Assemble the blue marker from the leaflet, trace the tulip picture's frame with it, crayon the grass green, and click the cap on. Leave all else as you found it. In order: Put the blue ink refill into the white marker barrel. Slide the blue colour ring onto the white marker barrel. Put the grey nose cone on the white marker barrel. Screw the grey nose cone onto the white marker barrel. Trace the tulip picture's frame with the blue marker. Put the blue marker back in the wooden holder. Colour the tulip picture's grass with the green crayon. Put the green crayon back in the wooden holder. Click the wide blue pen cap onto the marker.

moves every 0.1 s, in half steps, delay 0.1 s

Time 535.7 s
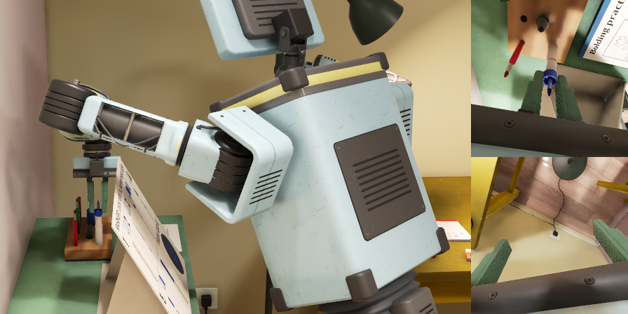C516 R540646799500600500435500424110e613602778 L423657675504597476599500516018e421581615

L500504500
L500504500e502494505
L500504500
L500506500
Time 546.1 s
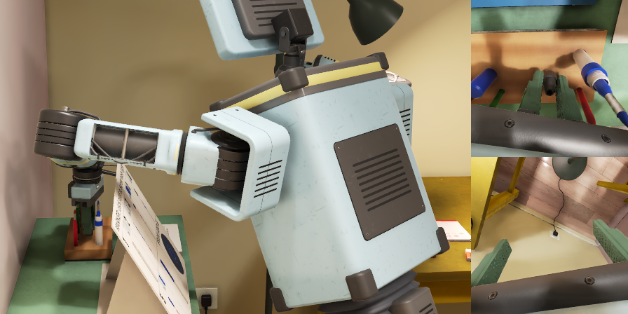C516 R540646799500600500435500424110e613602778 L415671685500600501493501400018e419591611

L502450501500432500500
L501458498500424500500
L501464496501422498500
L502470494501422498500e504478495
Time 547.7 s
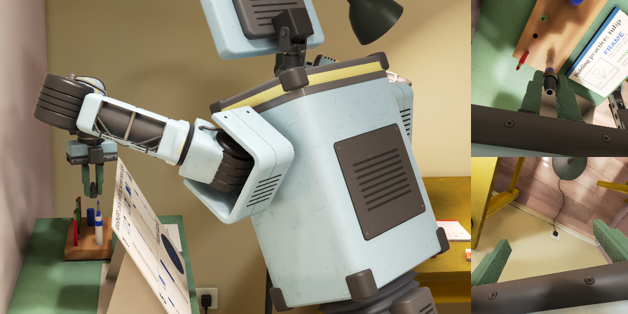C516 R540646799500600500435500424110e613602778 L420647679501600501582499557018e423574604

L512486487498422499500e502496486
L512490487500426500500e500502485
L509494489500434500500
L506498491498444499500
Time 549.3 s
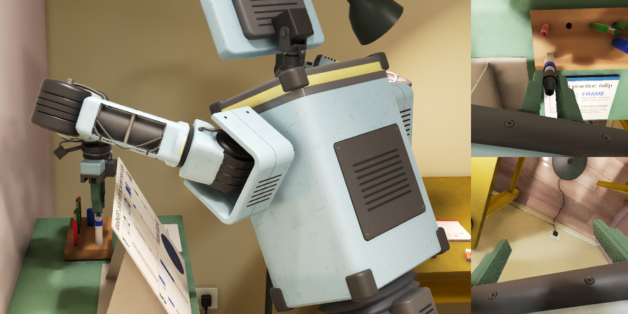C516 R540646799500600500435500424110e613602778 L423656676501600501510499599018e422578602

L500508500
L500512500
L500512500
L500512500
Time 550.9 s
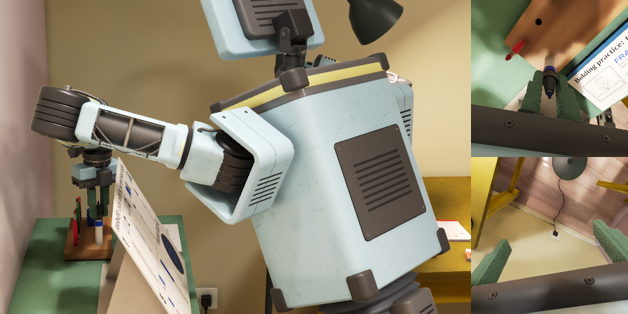C516 R540646799500600500435500424110e613602778 L423660676500600500590500543018e421581603

L497514501500610500500e496514499
L498514499502582501500
L500514500502550501500
L500514500502524501500
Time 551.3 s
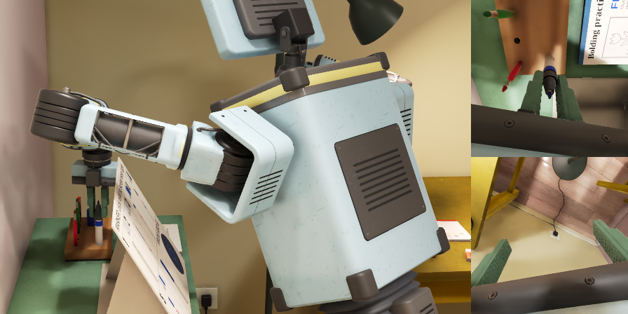C516 R540646799500600500435500424110e613602778 L423660676500600500599500485018e420583602

hold
L498514499501502498500
hold
hold
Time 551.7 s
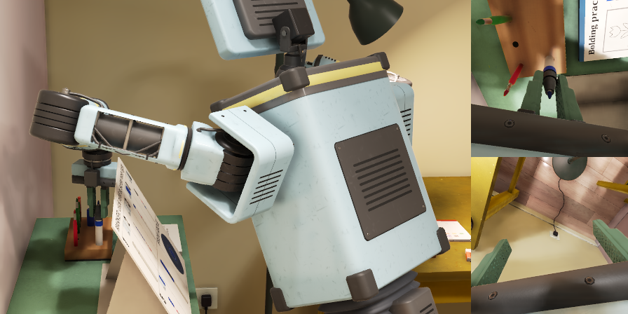C516 R540646799500600500435500424110e613602778 L423660676500600500598500481018e420583602

L500508500
L500504500500500500510
L500504500500500500508
hold
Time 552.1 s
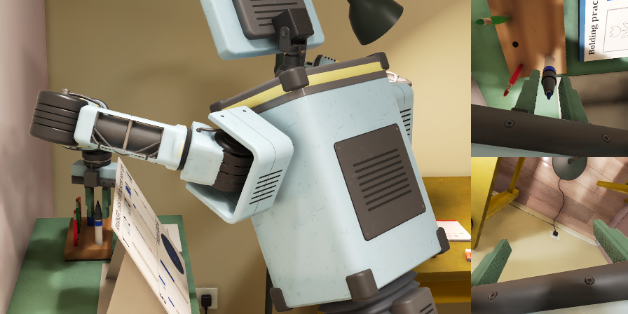C516 R540646799500600500435500424110e613602778 L423660676500600500598500481026e420583602

L500498500
L500498500502492501500
L500500500502454501500
L500500500500414500500e502492501
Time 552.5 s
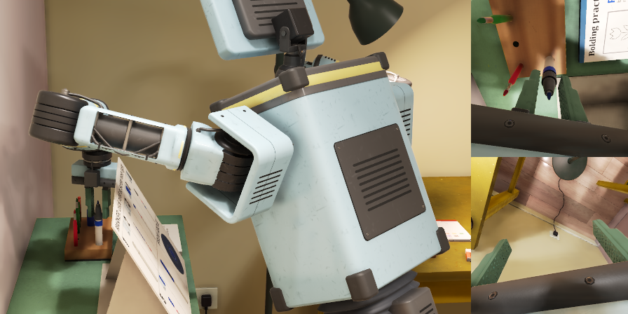C516 R540646799500600500435500424110e613602778 L423660676500600501600500495026e420583602

L500500500500394500500
L500500500500390500500e503488503
L500500500500390500500
L500500500500390500500
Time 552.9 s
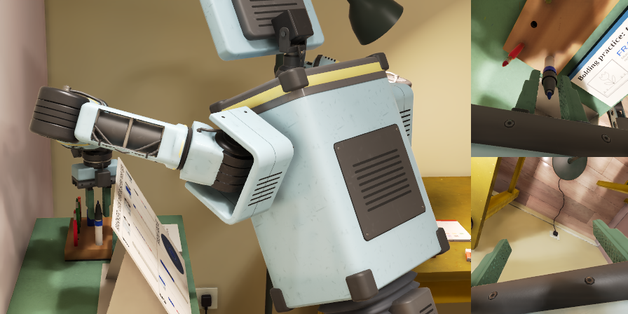C516 R540646799500600500435500424110e613602778 L423660676500600500574500567026e421581603

L500500500500390500500e503488508
L500500500500390500500
L499500502500390500500e498506499
L500500500500390500500
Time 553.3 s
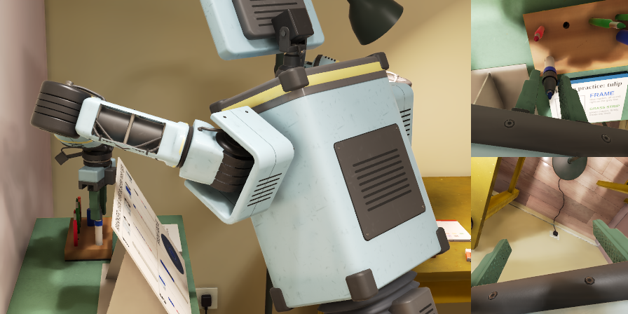C516 R540646799500600500435500424110e613602778 L423660676500600500502500600026e421580603

L498500499500388500500
L500500500500396500474
L502500501500434500500
hold
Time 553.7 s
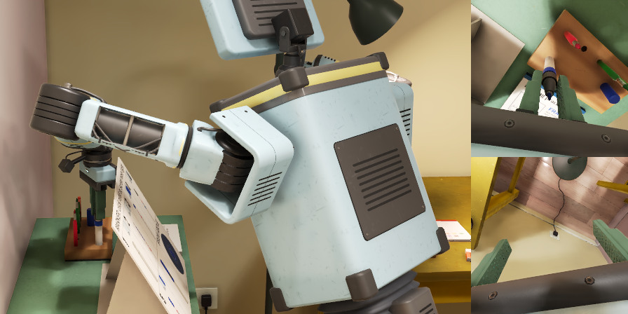C516 R540646799500600500435500424110e613602778 L423660676500600500438500579018e421580603

hold
L500500500500500500500
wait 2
L500506500500532500500
L498510499500566500500e498506499
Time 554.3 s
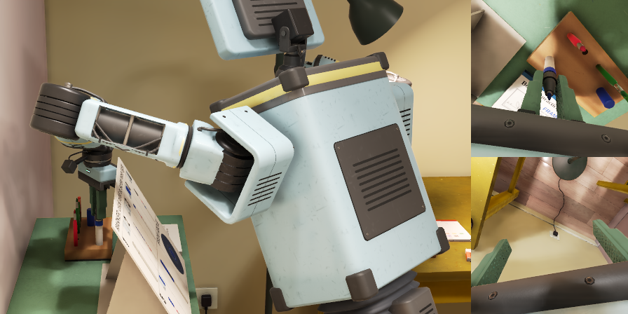C516 R540646799500600500435500424110e613602778 L423660676500600500444500583018e421580603

L498510499500590500500e498508499
L500510500500604500500e497512497
L500510500500612500500e497512497
L501510498500616500500e497512497
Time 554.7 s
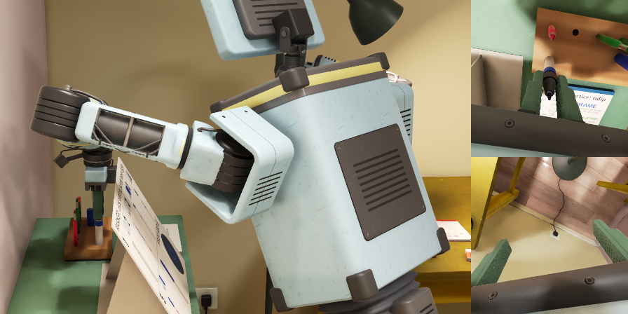C516 R540646799500600500435500424110e613602778 L423660676500600500513500599018e420581603

L499510497500616500500e497514497
L499510497500614500500e497514497
L498510499498614499500e496516499
L500510500498616499500e497510501
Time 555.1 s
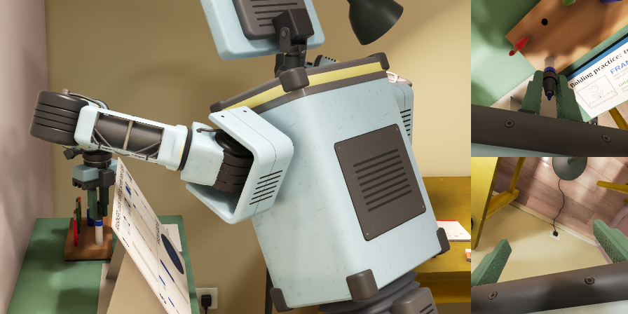C516 R540646799500600500435500424110e613602778 L423660676500600501582500557018e420584602

L501510498498616499500e498508499
L501510498500608500500e498510499
L499510497500576500500
L499510497500540500500
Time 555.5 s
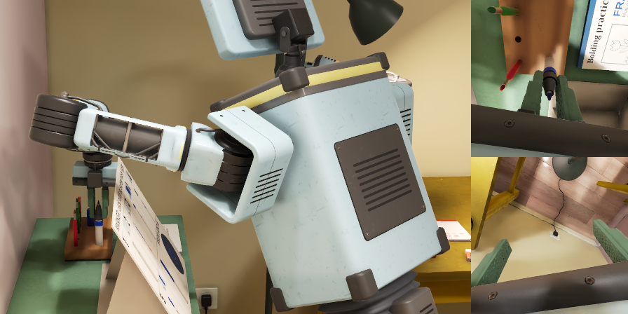C516 R540646799500600500435500424110e613602778 L423660676499600501599501488018e420585602

L499510497498516499500
hold
hold
L499510497500500500500
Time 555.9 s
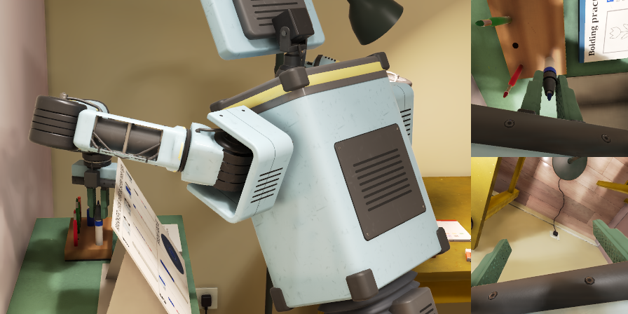C516 R540646799500600500435500424110e613602778 L423660676500600501598500481018e420585602

hold
hold
L499506497
L499502497498500499510
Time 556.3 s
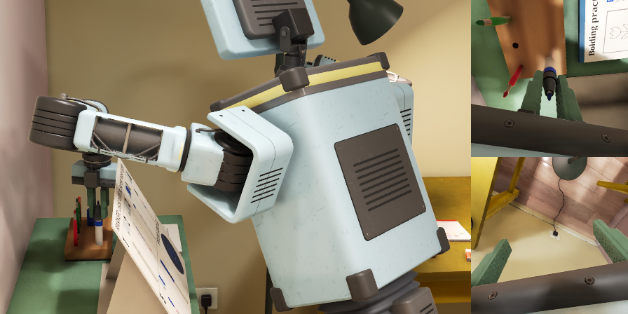C516 R540646799500600500435500424110e613602778 L423660676500600501598500481018e420585601

L500500500498500499508
L500500500
hold
L500500500500492500500
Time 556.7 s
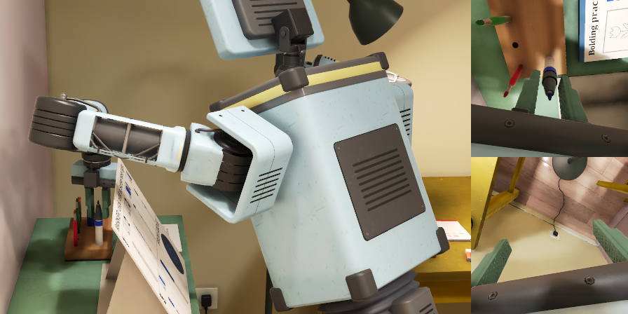C516 R540646799500600500435500424110e613602778 L423660676500600500598500481026e420585602

L500500500500454500500
L500500500500414500500e502490501
L500500500500396500500
L500500500500392500500
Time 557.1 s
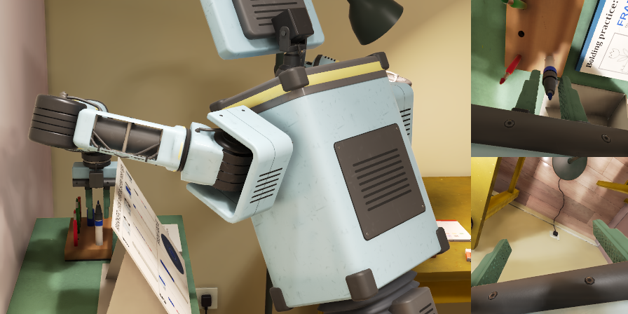C516 R540646799500600500435500424110e613602777 L423660676500600501595500532026e420584602

L500502500500388500500e502492501
L500500500500388500500
L500498500500390500500
L500498500500390500500e503488503
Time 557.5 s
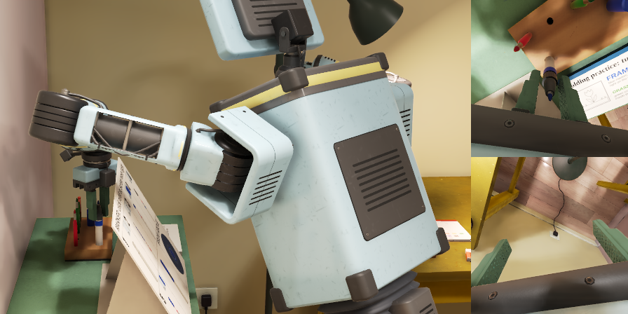C516 R540646799500600500435500424110e613602778 L423660676500600501542499591026e420583602

L500500500500390500500
L500500500500390500500
L500502500500390500500e503488508
L500500500500396500474
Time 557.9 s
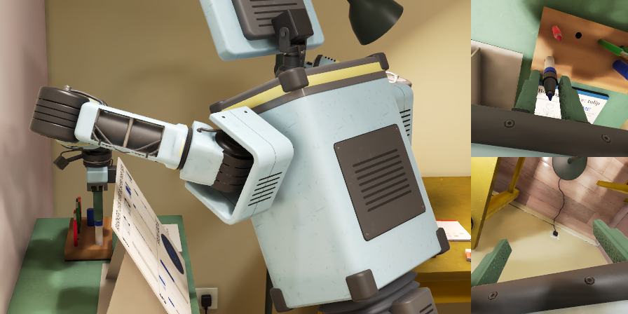C516 R540646799500600500435500424110e613602778 L423660676500600501462499593026e421580603

L500498500500434500500
hold
hold
hold
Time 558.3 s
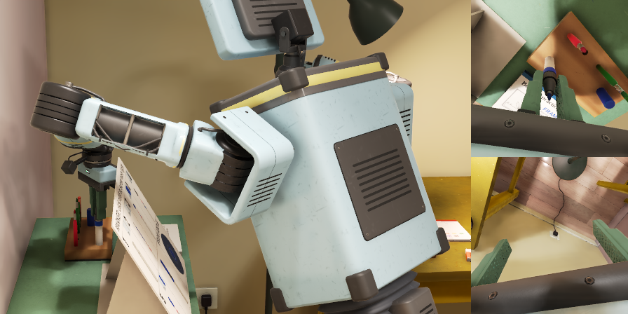C516 R540646799500600500435500424110e613602778 L423660676500600501437499578018e421579603

hold
L500508500500530500500
L500512500500564500500
L500514500500590500500
L500514500500606500500e497510501
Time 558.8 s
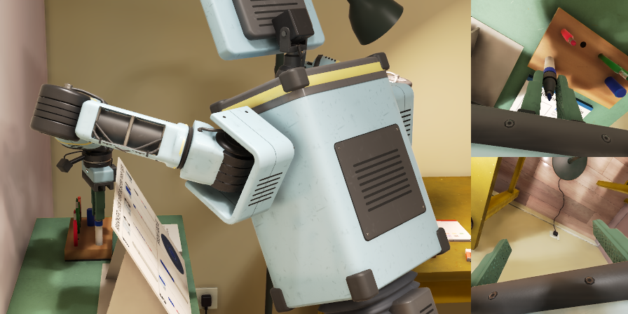C516 R540646799500600500435500424110e613602778 L423660676500600501472499596018e421581603

L500514500500614500500
L500514500500614500500
L500514500500614500500
L501514498500616500500e497514497
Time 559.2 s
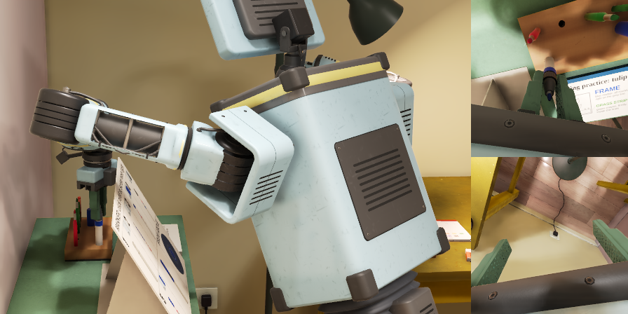C516 R540646799500600500435500424110e613602778 L423660676499600500552500585018e420583602

L501514498501616498500e498510499
L501514498501616498500e498510499
L501514498498614499500e497512497
L501514498500608500500e497514501
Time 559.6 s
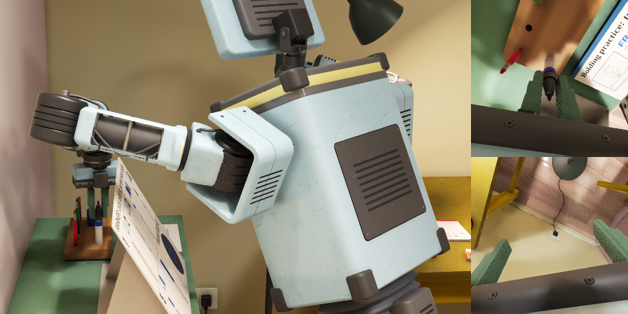C516 R540646799500600500435500424110e613602778 L423660676499600501598500519018e420584602

L501512498500578500500
L499512497501542498500
L498512499499516497500
hold
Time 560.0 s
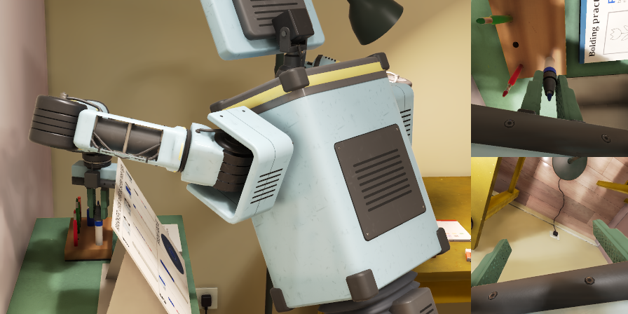C516 R540646799500600500435500424110e613602778 L423660676500600501598500481018e420585602

hold
L501512498
hold
L501506498
L501502498500500500510
L501500498500500500508
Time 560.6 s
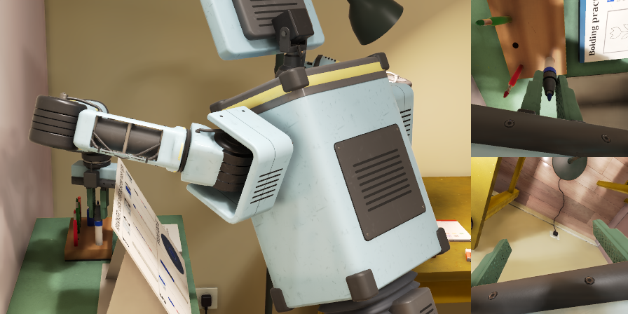C516 R540646799500600500435500424110e613602778 L423660676500600501598500481021e420585601

hold
hold
L500500500500494500500
L500500500500456500500
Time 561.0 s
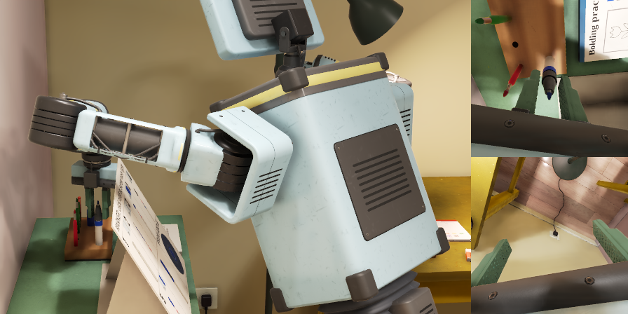C516 R540646799500600500435500424110e613602778 L423660675500600501599500483026e420585601

L500500500500414500500e502490505
L500500500500394500500
L499500502500390500500
L500502500500388500500
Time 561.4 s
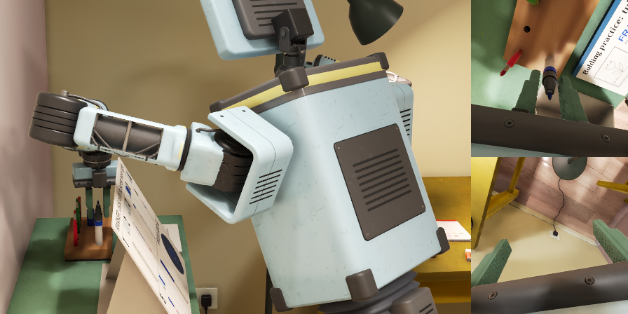C516 R540646799500600500435500424110e613602778 L423660676500600501586500551026e420584602

L500502500500390500500e502490505
L501500498500390500500
L500500500500388500500
L500500500500390500500e503488503
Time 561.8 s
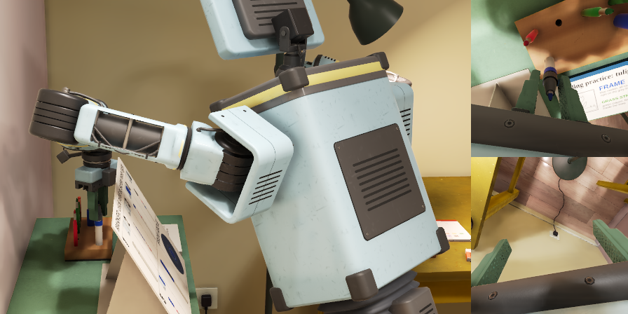C516 R540646799500600500435500424110e613602778 L423660675500600501522499598026e420582602

L500500500500390500500
L500500500500390500500
L502500501500396500474e503488503
L500500500500434500500
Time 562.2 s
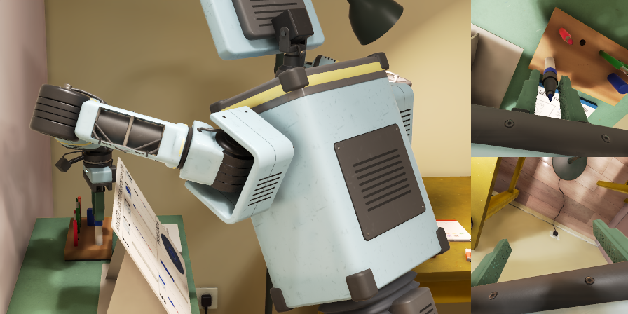C516 R540646799500600500435500424110e613602778 L423660676500600501446499584026e421580603

L500500500
L500500500500496500500
hold
hold
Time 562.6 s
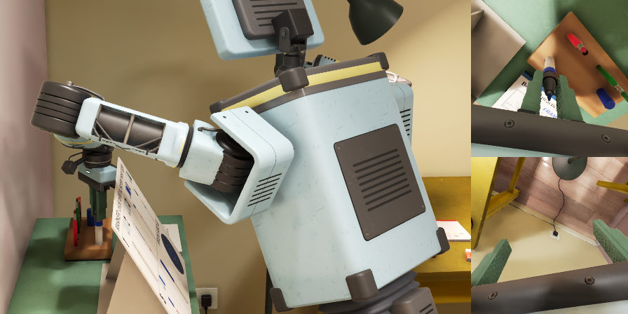C516 R540646799500600500435500424110e613602778 L423660676500600501437499577018e421579603

L500506500500532500500
L500512500500566500500
L500514500500590500500
L498514499501604498500e497512497
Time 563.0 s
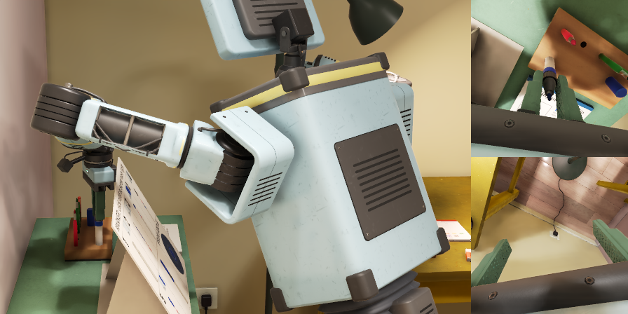C516 R540646799500600500435500424110e613602778 L423661676499600500472499596018e421581603

L498514499501614498500e498508499
L500514500500616500500
L500514500500616500500
L500514500501614498500
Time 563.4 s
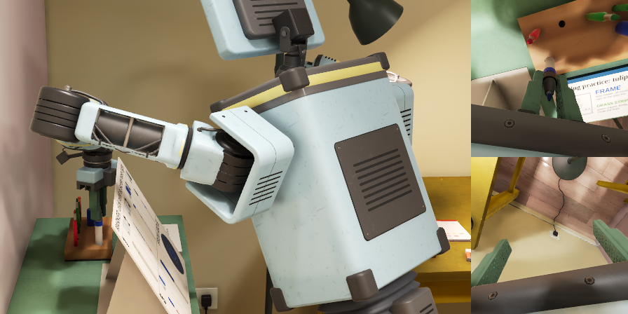C516 R540646799500600500435500424110e613602778 L423661676499600500552500585018e420582603

L501514498501614498500e497514497
L501514498501616498500e498510499
L501514498500616500500e497514501
L501514498500608500500e497514497
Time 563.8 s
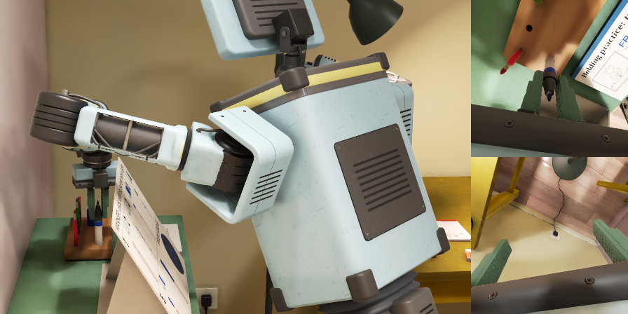C516 R540646799500600500435500424110e613602778 L423661676499600501598501518018e420584602

L501514498499576497500
L501514498499540497500
L501514498498516499500
hold
